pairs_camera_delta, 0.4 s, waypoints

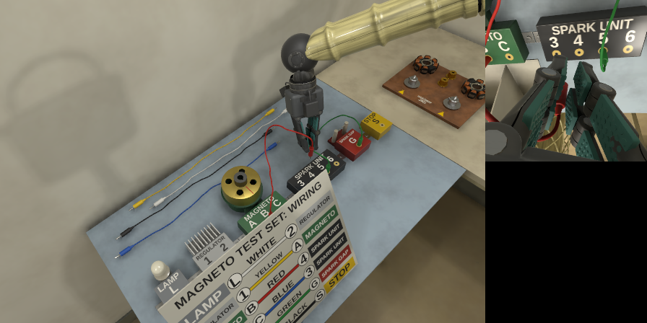R 170 -53 865, 18 82 54, 95 -28 11, 11. Camera 1626, -7 -59 -81

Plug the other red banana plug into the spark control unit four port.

position x=+28 y=+35 z=+26 rotation rx=-2.6 ry=-6.7 rz=-8.1 grip=-11
